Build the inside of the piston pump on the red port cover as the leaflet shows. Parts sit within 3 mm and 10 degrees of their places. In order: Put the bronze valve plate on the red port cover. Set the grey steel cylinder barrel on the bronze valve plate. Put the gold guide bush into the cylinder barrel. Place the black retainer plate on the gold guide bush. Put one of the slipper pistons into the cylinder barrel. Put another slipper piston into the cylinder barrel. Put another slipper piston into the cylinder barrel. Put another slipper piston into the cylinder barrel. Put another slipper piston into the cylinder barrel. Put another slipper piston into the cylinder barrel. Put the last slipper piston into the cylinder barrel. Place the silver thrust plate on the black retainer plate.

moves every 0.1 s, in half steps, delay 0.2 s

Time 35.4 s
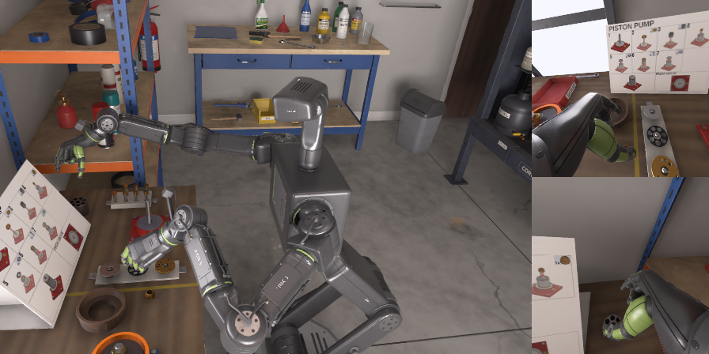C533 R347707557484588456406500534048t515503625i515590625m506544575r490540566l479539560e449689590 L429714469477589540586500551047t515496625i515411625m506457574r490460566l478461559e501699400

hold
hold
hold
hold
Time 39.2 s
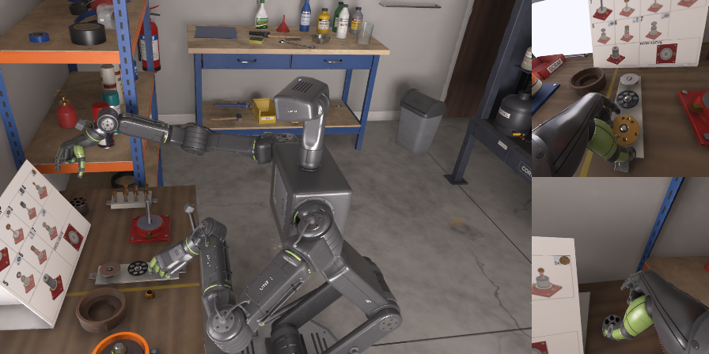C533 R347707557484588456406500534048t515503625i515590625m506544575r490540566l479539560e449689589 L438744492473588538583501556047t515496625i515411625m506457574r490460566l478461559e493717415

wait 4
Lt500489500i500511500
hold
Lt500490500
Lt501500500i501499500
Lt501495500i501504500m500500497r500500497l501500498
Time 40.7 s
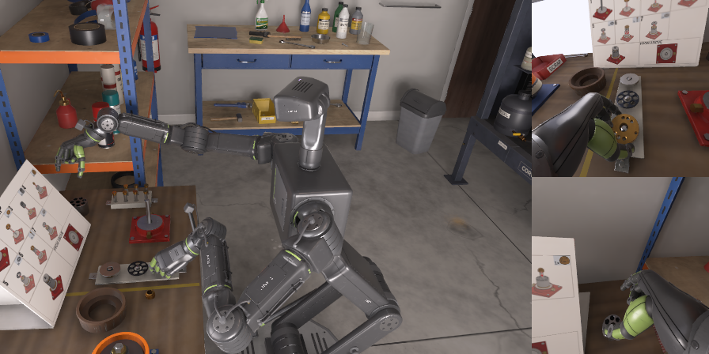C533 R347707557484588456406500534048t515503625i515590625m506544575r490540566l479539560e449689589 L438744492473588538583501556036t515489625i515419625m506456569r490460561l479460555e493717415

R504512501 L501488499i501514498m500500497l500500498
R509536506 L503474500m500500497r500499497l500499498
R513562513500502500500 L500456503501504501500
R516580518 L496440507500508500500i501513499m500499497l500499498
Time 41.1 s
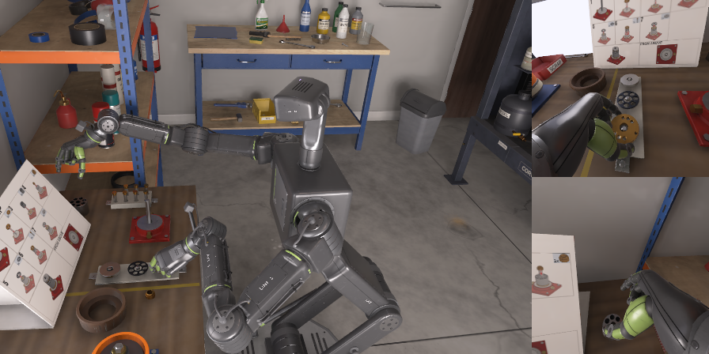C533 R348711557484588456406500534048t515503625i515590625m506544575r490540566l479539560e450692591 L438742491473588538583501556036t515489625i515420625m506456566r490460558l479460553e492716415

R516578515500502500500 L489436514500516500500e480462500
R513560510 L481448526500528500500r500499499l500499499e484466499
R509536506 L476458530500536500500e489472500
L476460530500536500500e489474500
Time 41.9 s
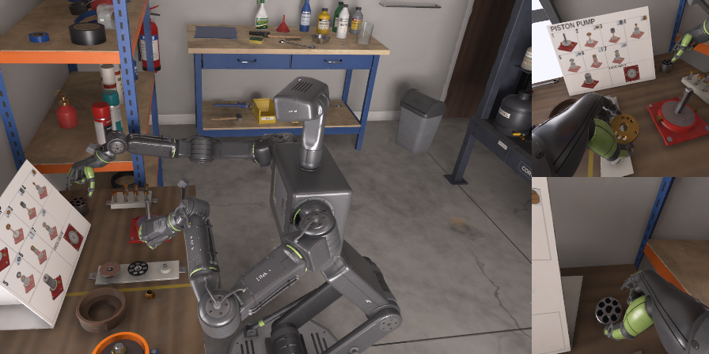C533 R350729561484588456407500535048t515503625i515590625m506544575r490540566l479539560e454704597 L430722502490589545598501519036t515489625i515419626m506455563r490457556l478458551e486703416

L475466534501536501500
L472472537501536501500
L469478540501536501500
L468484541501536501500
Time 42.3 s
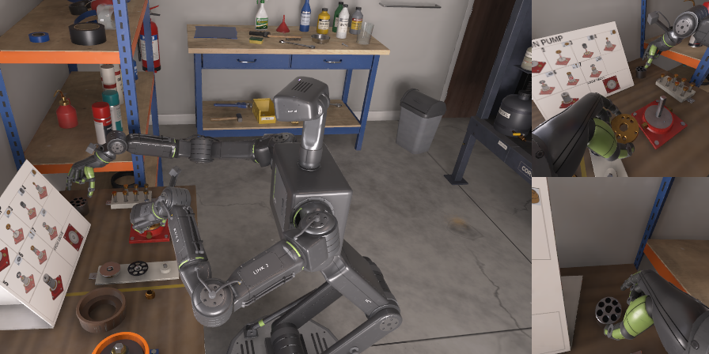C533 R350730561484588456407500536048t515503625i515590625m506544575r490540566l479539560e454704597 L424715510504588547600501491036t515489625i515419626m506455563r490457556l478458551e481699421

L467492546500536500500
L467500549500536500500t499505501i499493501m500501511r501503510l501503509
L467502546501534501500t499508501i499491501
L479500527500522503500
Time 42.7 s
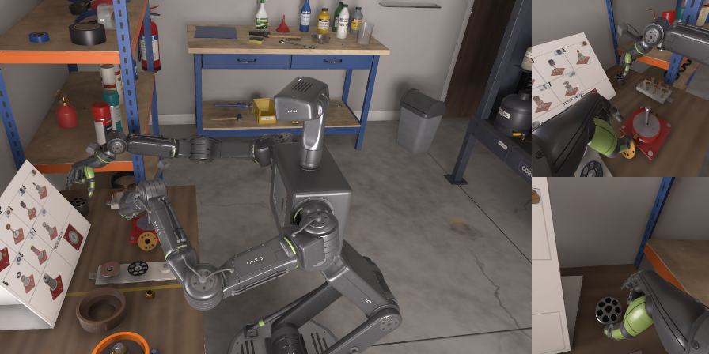C533 R350729561484588456407500536048t515503625i515590625m506544575r490540566l479539560e454703597 L417713521517588544593500464018t516476624i516431625m506456565r490458557l478459552e475698432

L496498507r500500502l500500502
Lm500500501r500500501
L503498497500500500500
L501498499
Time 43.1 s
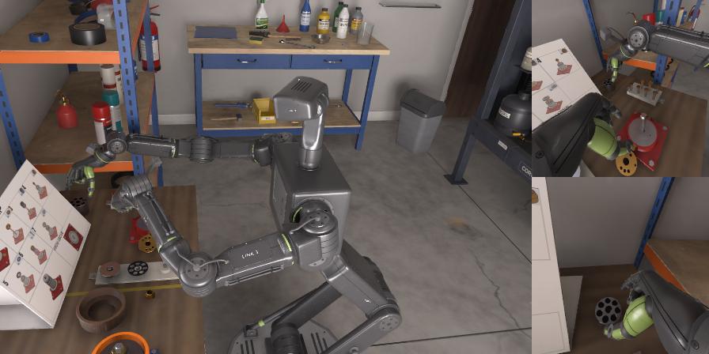C533 R350729561484588456406500535048t515503625i515590625m506544575r490540566l479539560e454703597 L414714524520589542589501455029t515483625i515423625m506456574r491460565l479461560e473697437

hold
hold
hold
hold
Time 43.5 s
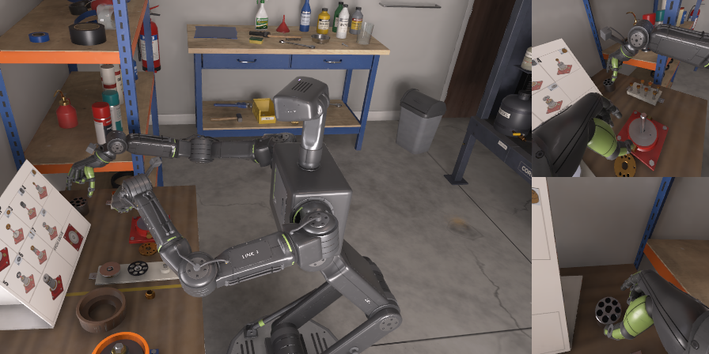C533 R350730561484588456407500536048t515503625i515590625m506544575r490540566l479539560e454703597 L414714524521589542589501454029t515484625i515423625m506457574r491460566l479461560e472697437

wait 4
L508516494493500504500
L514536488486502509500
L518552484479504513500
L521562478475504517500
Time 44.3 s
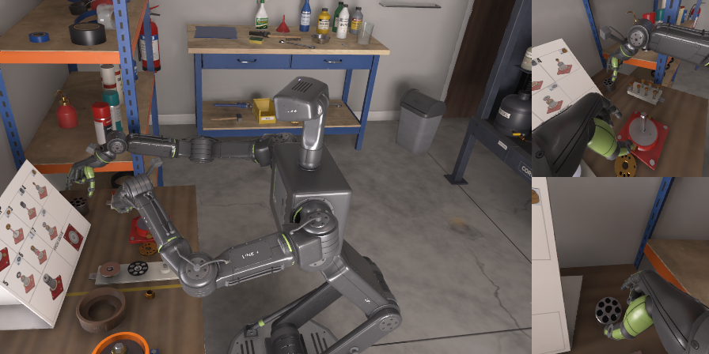C533 R350729561484588456407500535048t515503625i515590625m506544575r490540566l479539560e454703597 L415717524519590538589501454029t515484625i515423625m506457574r491460566l479461560e473698436

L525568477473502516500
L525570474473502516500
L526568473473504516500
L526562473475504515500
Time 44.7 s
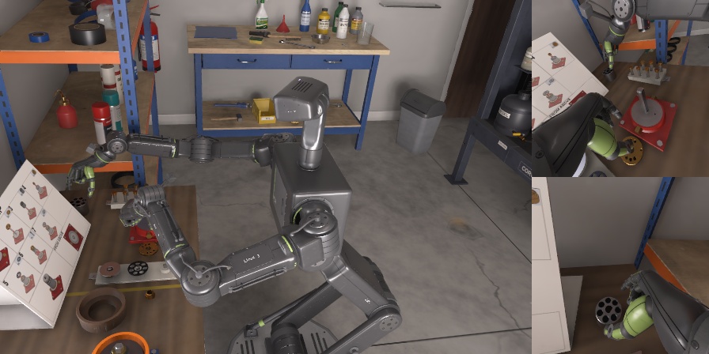C533 R350729561484588456407500535048t515503625i515590625m506544575r490540566l479539560e454703597 L419731519508598520588503452029t515484625i515423625m506457574r491460566l479461560e476702432

L524548478480502512500e508510489
L518534484486502509500e506504491
L510516490
L504502496499500501500
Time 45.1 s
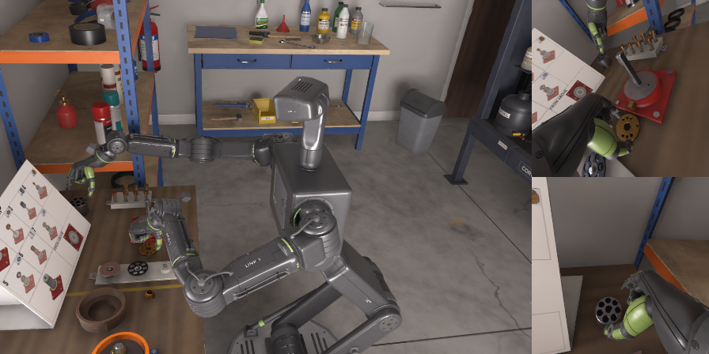C533 R350729561484588456407500535048t515503625i515590625m506544575r490540566l479539560e454703597 L423744513498600504586503449029t515484625i515423625m506457574r491460566l479461560e478705429

hold
hold
hold
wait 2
Lt500501500i500498500
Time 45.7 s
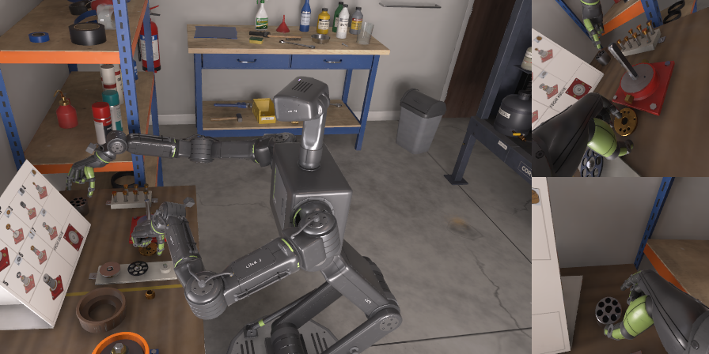C533 R350729561484588456407500535048t515503625i515590625m506544575r490540566l479539560e454703597 L424745512497600502586503449029t515484625i515423625m506457574r491460566l479461560e478705429

Lt500507501i500491501
Lt500514501i500481501
Lt500523499i500479499
Lt501518499i501482497
Lt500513498i500489497
Lt500508498
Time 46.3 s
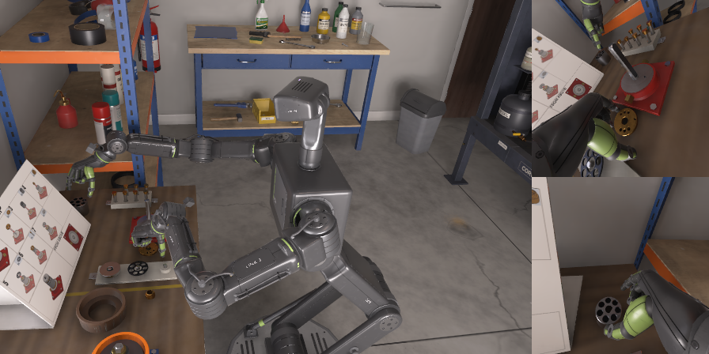C533 R350729561484588456407500535048t515503625i515590625m506544575r490540566l479539560e454703597 L424745512497600502586503449061t515505625i515400625m506457574r491460566l479461560e478705429

hold
hold
Lt500485501i500512502
Lt500484500
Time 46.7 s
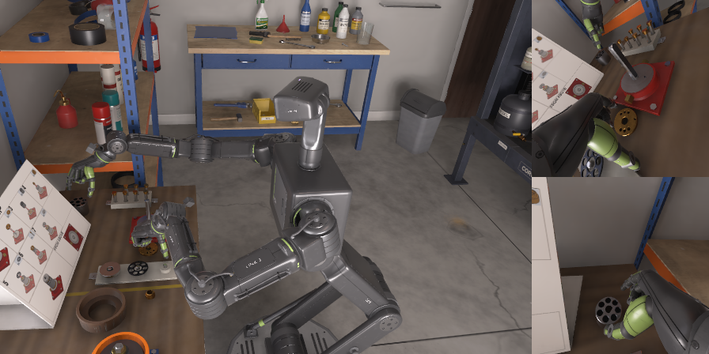C533 R350729561484588456407500535048t515503625i515590625m506544575r490540566l479539560e454703597 L424745512497600502586503449072t515512623i515394623m506457574r491460566l479461560e478705429

Lt500485498i500513501
Lt500490492i500511492
Lt501488484i500511488
Li501512483
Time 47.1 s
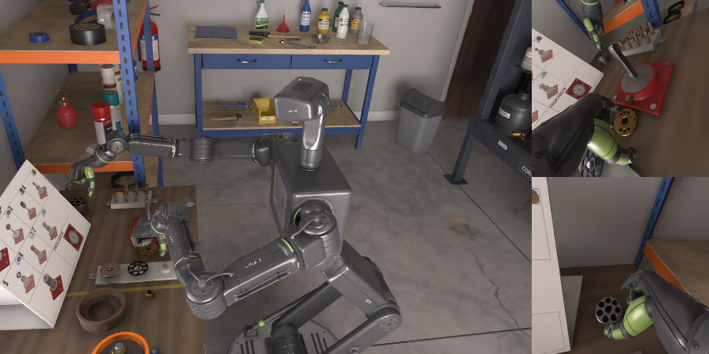C533 R350729561484588456407500536048t515503625i515590625m506544575r490540566l479539560e454703597 L424745512497600502586503449045t515494621i515411624m506457574r491460566l479461560e478705429

Lt501489490i502510489
Lt501489496i502510494
Li501509498
Lt500497499i500500499
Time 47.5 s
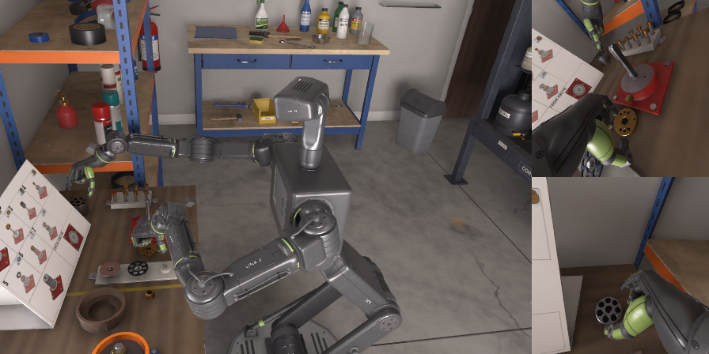C533 R350729561484588456407500536048t515503625i515590625m506544575r490540566l479539560e454703597 L424745512497600502586503449023t517480607i517426608m506457574r491460566l479461560e478705429

Lt499501500i500504500
hold
Lt500498500
Lt500498499i500501499
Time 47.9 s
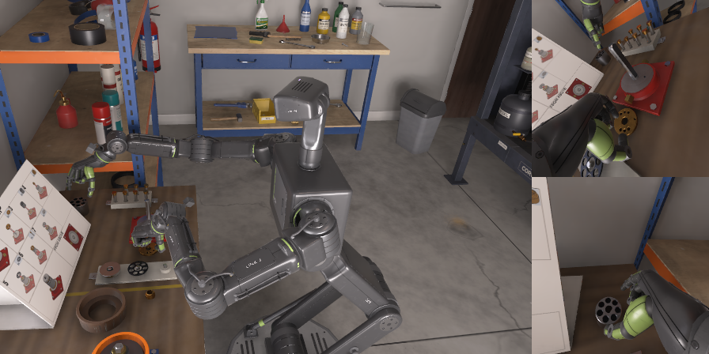C533 R350729561484588456407500535048t515503625i515590625m506544575r490540566l479539560e454703597 L424745512497600502586503449018t516477607i517431608m506457574r491460566l479461560e478705429

Lt501495498i501504498m500500498r499500498l500500498
Lt501500500i500501500m500500501r499500500l501500500
Lt500498500i500504500m500500499r500500499l500500499
Lt500501501i499498501m500500501r500500501l500500501
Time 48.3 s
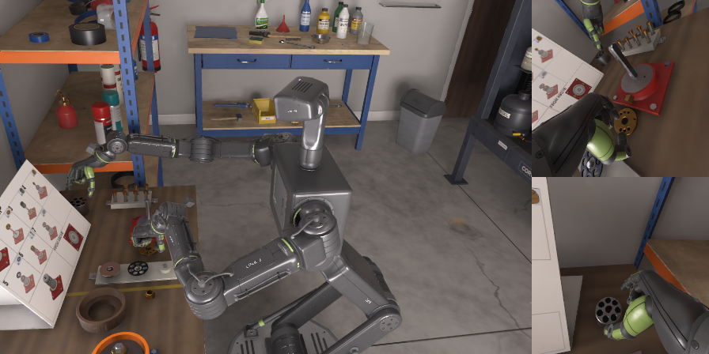C533 R350729561484588456407500535048t515503625i515590625m506544575r490540566l479539560e454703597 L424745512497600502586503449013t517473605i518434606m506457573r490460565l479461559e478705429

hold
hold
Li500499500
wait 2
L504512499
L506526500
L506526500
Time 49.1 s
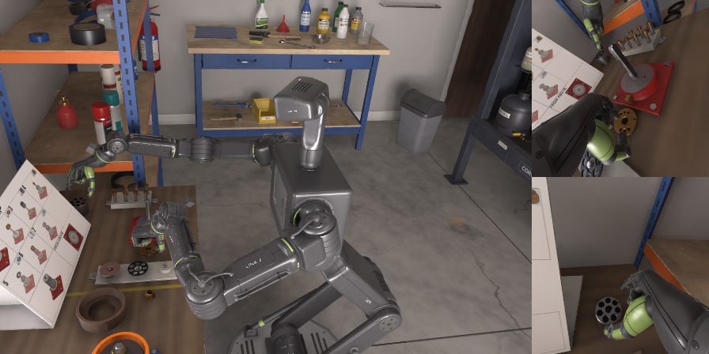C533 R350729561484588456407500535048t515503625i515590625m506544575r490540566l479539560e454703597 L424745512497600502586504449014t517474606i517432607m506457574r490460566l478461559e478706429

L504516499
L501512499
L501510499
L504508499
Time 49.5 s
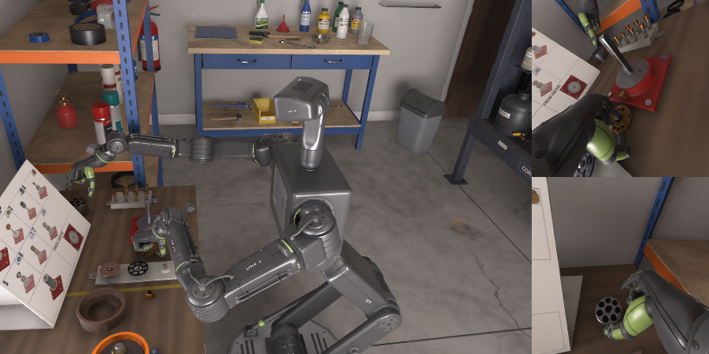C533 R350729561484588456407500536048t515503625i515590625m506544575r490540566l479539560e454703597 L424751512497600502586503449014t517474606i517432607m506457574r490460566l478461559e479708429

L503508497i500499501
L503508497
Li499499502
hold
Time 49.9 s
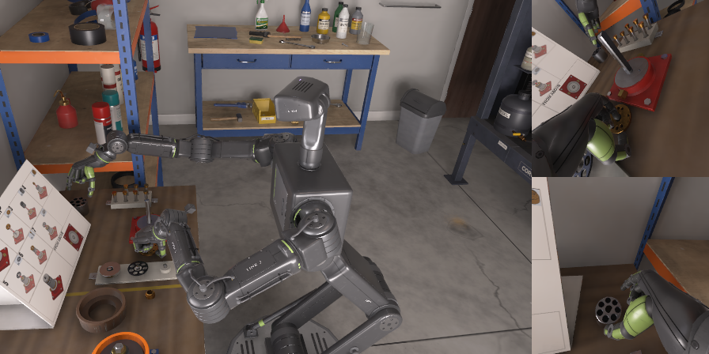C533 R351729561484588456407500536048t515503625i515590625m506544575r490540566l479539560e454703597 L424751513496600503586505449014t517474606i517433606m506457574r490460566l478461559e479709429

hold
Lt500495500i500504501
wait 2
Lt500499500i500504501
Lt500503500i500504501
Lt500502499i500500501
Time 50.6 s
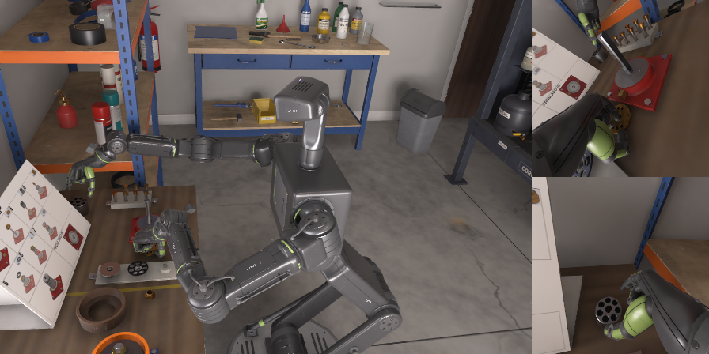C533 R350729561484588456407500535048t515503625i515590625m506544575r490540566l479539560e453703597 L424751513496600503586505449008t517470606i518436607m506457574r490460566l478461559e479709429

Lt500498499i500501499m500500499r500500499l501500499
Lt501494498i501503498m500500497r500500497l501500497
Lt501494498i501505498
Lt501494498i501506498m500500497r500500497
Li501507498m500500497r500500497l501499498
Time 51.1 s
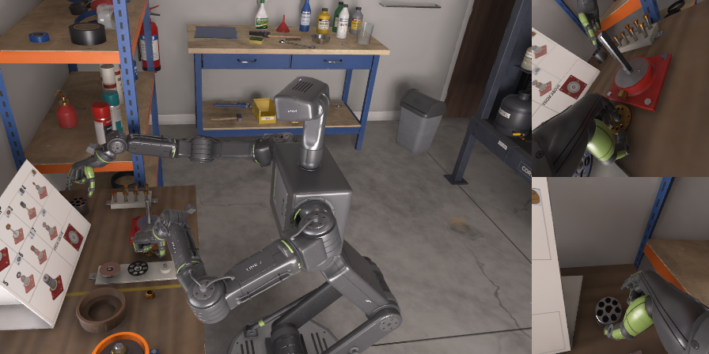C533 R351729561484588456407500535048t515503625i515590625m506544575r490540566l479539560e453703597 L424751513496600503586505449008t517470606i518437607m506457572r490460564l479461558e479709429

Lm500500497l501499498
Lm500500497r500500497l501499498
Lm500500497r500500497l500500498
L503502497
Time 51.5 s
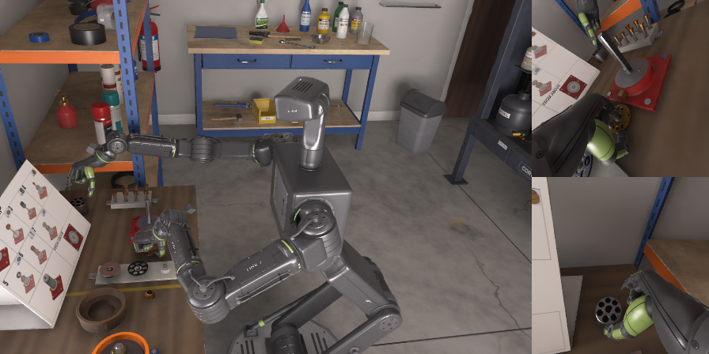C533 R351729561484588456407500536048t515503625i515590625m506544575r490540566l479539560e453703597 L424751513496600503586505449008t517470606i518437607m506457568r490460561l479460555e479709429

L504498499m500500497r500499497l500500498
L504496499
L504492499
L503488497t500496498i501505498m500499498r500499499l500499499
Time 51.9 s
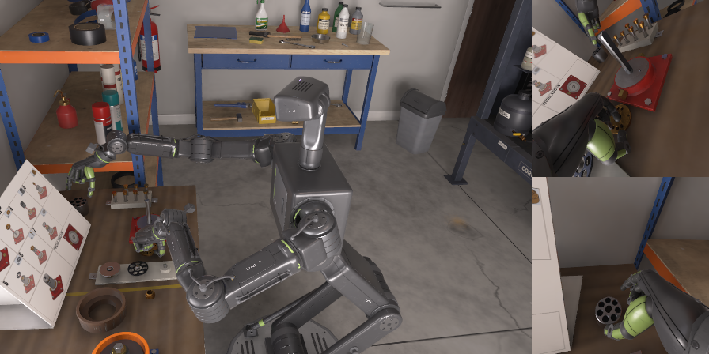C533 R350730561484588456407500535048t515503625i515590625m506544575r490540566l479539560e453703597 L424751513497600502586504449008t518470607i518437608m506456565r490460558l479460553e479708429

L501486499t500498499i501503498m500499499r499498499
L501486499m500499501r499499500l500499500
L503482500r500499501l500500501
L503474500
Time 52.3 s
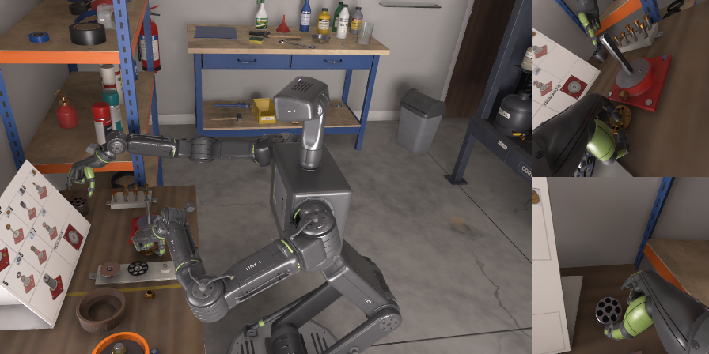C533 R350729561484588456407500535048t515503625i515590625m506544575r490540566l479539560e454703597 L424749512497600502586503449008t518470606i518437608m506456563r490458556l478459551e479707429

L506470494500504500500t500497499i500503500
L511468486500508500500t500497501i500503502m500501510r500502509l501502507
L515474479500510500500t500496501
L518484476500512500500t500497501i500502501
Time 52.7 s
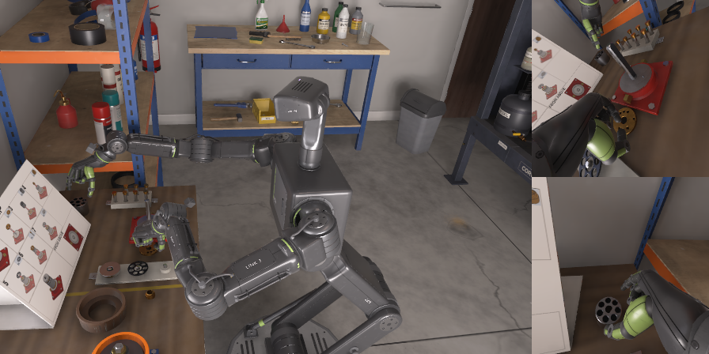C533 R350729561484588456407500536048t515503625i515590625m506544575r490540566l479539560e454703597 L425744512497600502585503447003t518467605i519441606m506455565r490458558l478459553e479704427

L519490471500514500500t500497500l500500502
L515492479500512500500t500500499i500502499m500500499e514490474
Lt500502500i500501500m499500500
L503498497500502500500t500499499i500503499m500500499r500500499l500500499
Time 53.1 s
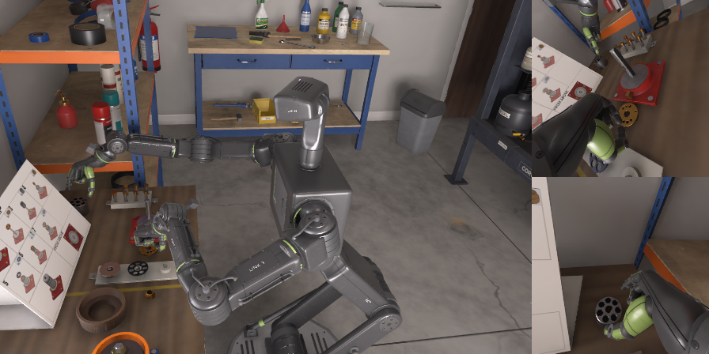C533 R350729561484588456407500535048t515503625i515590625m506544575r490540566l479539560e454703597 L428741506497600502580504440000t518463606i519444608m506456574r490460566l479461559e482702421

Lt500501500i500501500m500500501r500500499l501500500
Lt500497499i500502499m500500499l500500499
L501494501500496500500t500499501i500498501m500500501r500500501l500500501
L499488504500488500500
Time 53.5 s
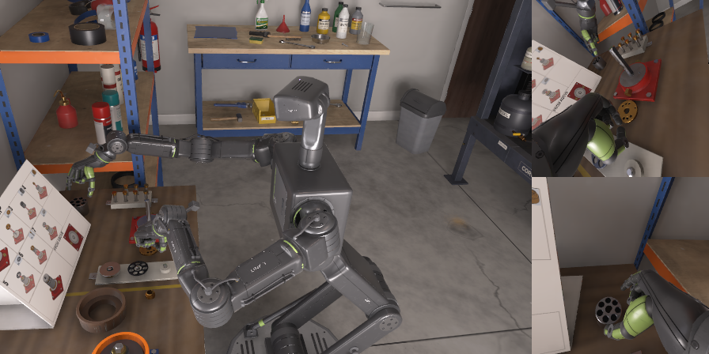C533 R350730561484588456407500536048t515503625i515590625m506544575r490540566l479539560e454703597 L428741506497600502578503438000t518464606i519445607m506457574r490460565l479461559e482702421

L496480507500480500500m500500501
L493476510500474500500
L492474514501468501500
L490476513500466503500
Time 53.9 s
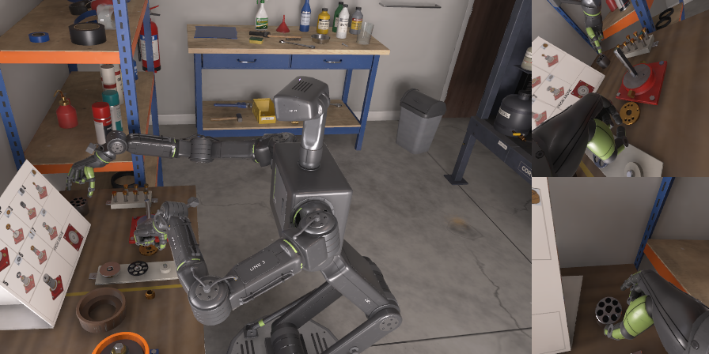C533 R350729561484588456407500535048t515503625i515590625m506544575r490540566l479539560e454703597 L427738507497600502585503447000t518463607i519444608m506457574r490460566l478461560e480701424

L489482514499466501500
L487492516500466500500
L488502519500466500500
L486510520500468500500
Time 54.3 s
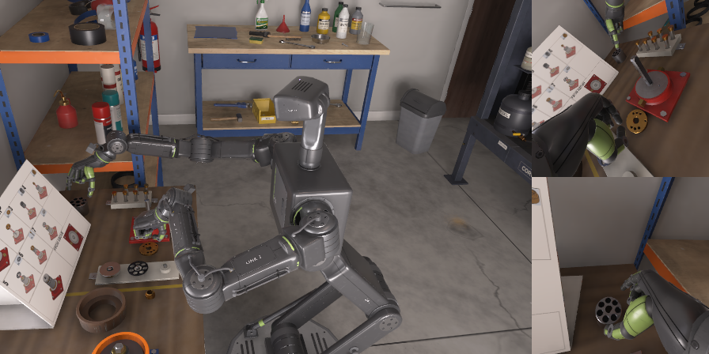C533 R350729561484588456407500536048t515503625i515590625m506544575r490540566l479539560e454703597 L424734511496600501596504471000t518463607i519444608m506457574r490460566l478461560e475699432

L488514519500472500500
L490512513499478501500
L496506507499486501500
L500502503500494500500
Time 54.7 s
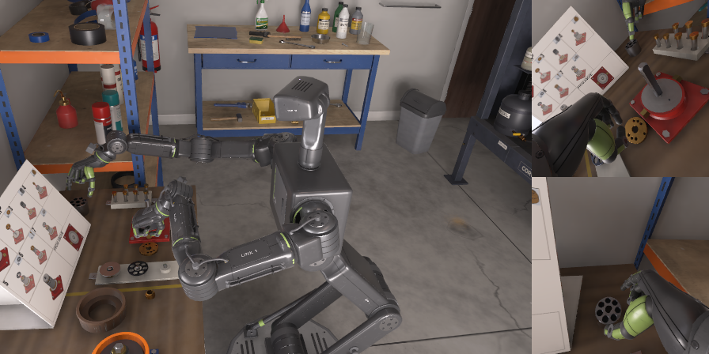C533 R350730561484588456407500536048t515503625i515590625m506544575r490540566l479539560e454703597 L421737515496600500600504493000t518463607i519444608m506457574r490460566l478461560e472701441

hold
hold
hold
hold
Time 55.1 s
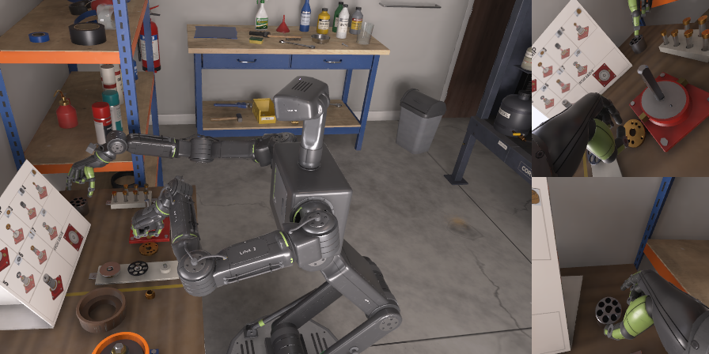C533 R350729561484588456407500535048t515503625i515590625m506544575r490540566l479539560e454703597 L420737516496600500600504498000t518463607i519444608m506457574r490460566l478461560e472701442

hold
Lt500500501i499499502
Lt500507508i498489511m499501509
Lt500522516i499471517m498488532
Lt498541516i504458514m498459548
Lt499538509i507463504m500445540
Lt499525501i505482499m502455518
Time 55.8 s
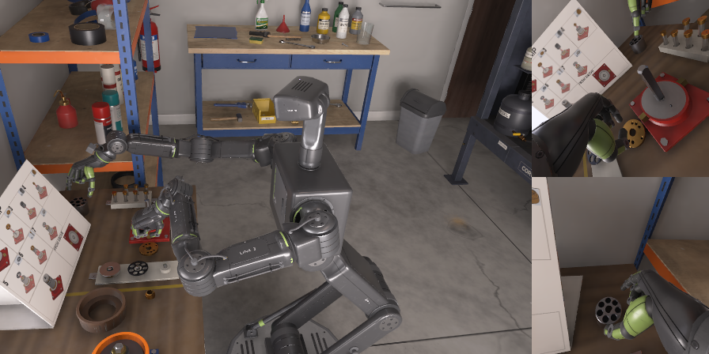C533 R350729561484588456407500536048t515503625i515590625m506544575r490540566l479539560e454703597 L420737516496600500600504498022t518476619i517424624m505454596r490460566l478461560e472701442

Lt499512498i503493498m502477502
Lt498506499m501486500
Lt499504499m500491500
Li500499500
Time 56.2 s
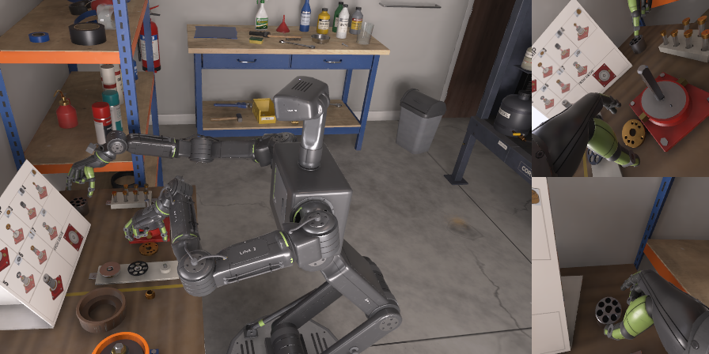C533 R350729561484588456407500535048t515503625i515590625m506544575r490540566l479539560e454703597 L420737516496600500600504498095t516509624i523396625m506402625r490460566l478461560e472701442

Li500499500
Lt500490501i500512501m500508500
Lt499485501i500514501m500512500
Li500513500m500512500
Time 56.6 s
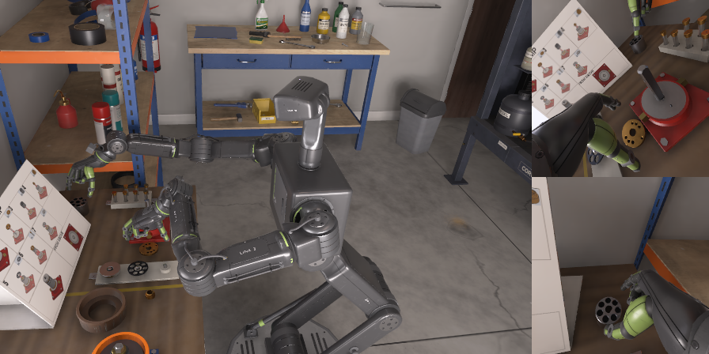C533 R350729561484588456407500535048t515503625i515590625m506544575r490540566l479539560e454703597 L420737516496600500600504498096t516512623i524394624m506394625r490460566l478461560e472701442

Li500504500m500510500
Lt500495501i500503500m500505500
Lt500496499m501500500r500500499
Lt500493498i500504500m500501500r500500498l501500498
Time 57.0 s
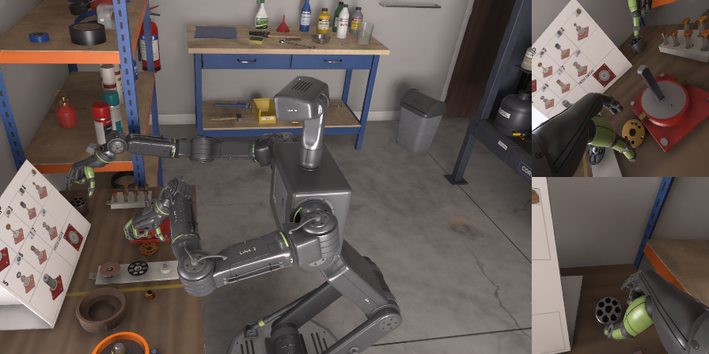C533 R350729561484588456407500535048t515503625i515590625m506544575r490540566l479539560e454703597 L420737516496600500600504498072t515496627i524409625m506409625r490460566l478461560e472701442

Lt500501499i500501500r500500499l501500500
L503504497m500502500
L501520499i500499500r500500501l500500501e501506499
L500536497e504514499
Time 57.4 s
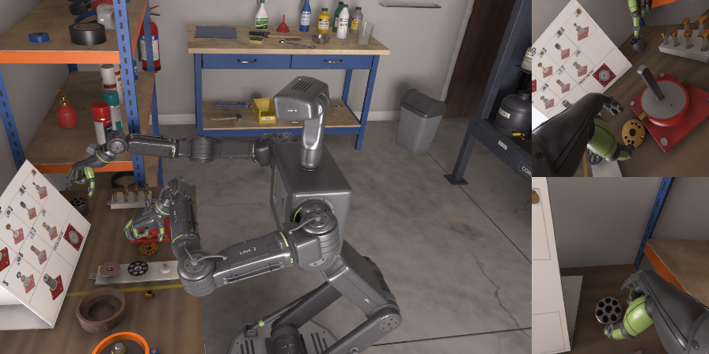C533 R350729561484588456407500535048t515503625i515590625m506544575r490540566l479539560e454703597 L420738516496600500600504498066t515492625i523412625m506410625r490460565l479461559e472701442

L500538497500498503500e506518497
L501532496
L503522497
L501512499
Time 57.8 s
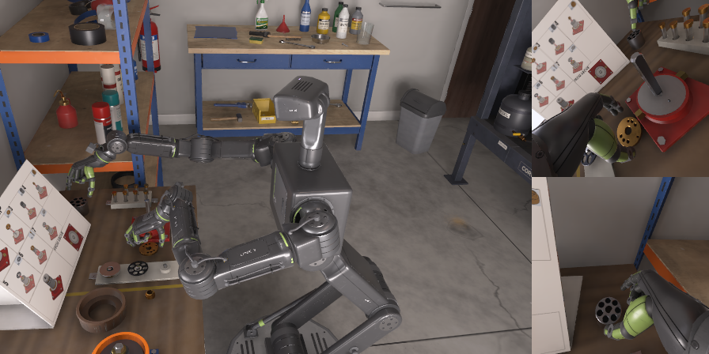C533 R350729561484588456407500536048t515503625i515590625m506544575r490540566l479539560e454703597 L420745516495600500600505498069t515495624i524411625m507410625r490460566l479461560e473705442

L501506499
L501508499t501500500
hold
L504508499t501490500i500508500m500508500
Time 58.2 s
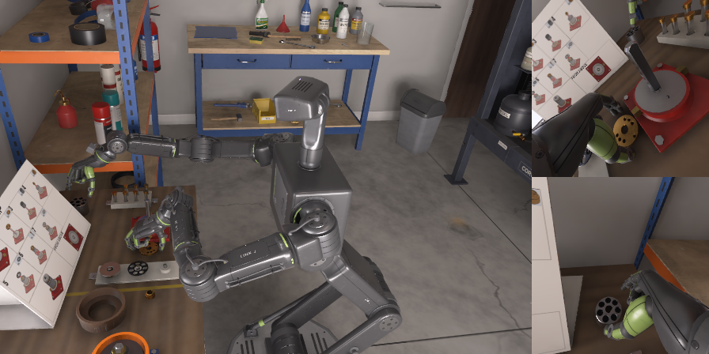C533 R351729561484588456407500536048t515503625i515590625m506544575r490540566l479539560e454703597 L420747515495600500600505499070t514496624i524411625m507410625r490460566l479461560e473705442

Lt501486500i500512500m500512500
Li500512500m500512500
Lt501486501i500512500m500512500
Lt501497501i500501500m500504500
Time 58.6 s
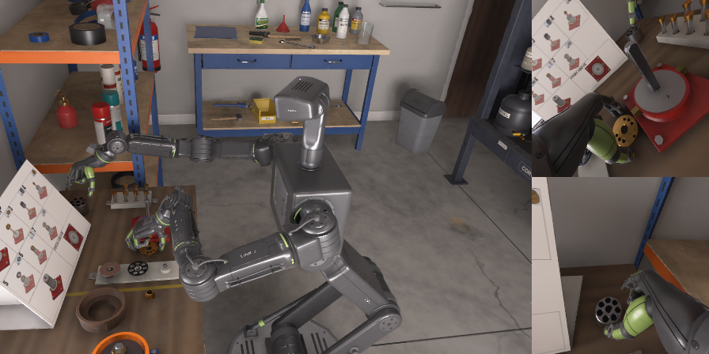C533 R351729561484588456407500536048t515503625i515590625m506544575r490540566l479539560e454703597 L420747516496600500600504498059t514494624i524420626m506419625r490460566l479461560e473705442

Lt501494500i500501499m500501499r500500499l500500499
Lt501489499i499502499m500501498r500500497l500500497
Lm500502499l501500497
Lt502488500i500504500m500503500r500500497
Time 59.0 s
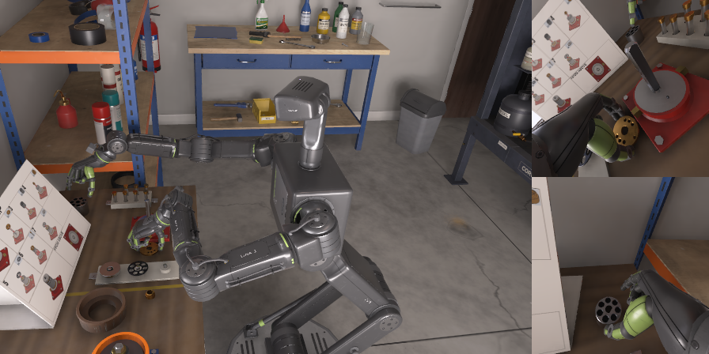C533 R350729561484588456407500536048t515503625i515590625m506544575r490540566l479539560e453703597 L420747516496600500600504499055t514493624i524423625m507423625r490460566l479461559e473705442

Lt502490500r500500497l501499497
hold
Lr500500497
Lr500499498l500499498
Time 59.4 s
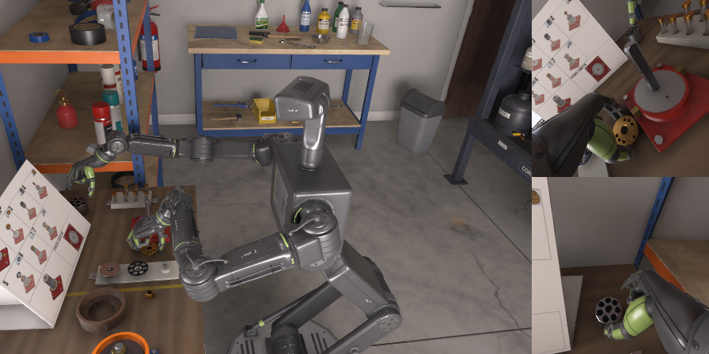C533 R351729561484588456407500536048t515503625i515590625m506544575r490540566l479539560e453703597 L420747516496600500600504498054t514492624i524423625m507423625r490460562l479460556e473705442

L503506497
L503502497
L503498497
L501494499
L501492499
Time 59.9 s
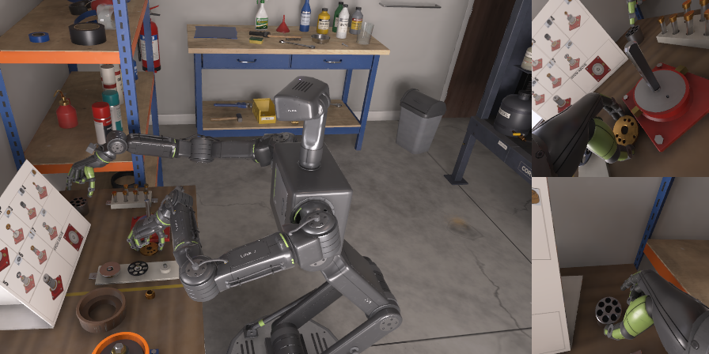C533 R350730561484588456407500535048t515503625i515590625m506544575r490540566l479539560e453703597 L420747515496600500600504498053t515491624i524423625m507423625r490459559l479459553e473705442

L503490500
L504490499t500492500i500504500m500505499r499499499
L501488499t500494500
L501488499t500493499i500505499m500506499
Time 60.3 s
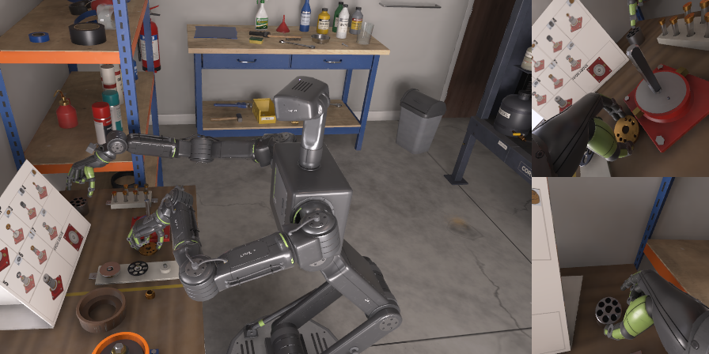C533 R350729561484588456407500535048t515503625i515590625m506544575r490540566l479539560e454703597 L420745516495600500600505498042t516483624i524427625m507425625r490459559l479459553e473705442

Lt500493499i499505499m500506499r500499499l500500499
Lt499497500i500501500m500502501r500502508l500502506
Lt499501501i500498501m500498501r500502508
Lt500497500i500501500m499500500r500501505l500501505
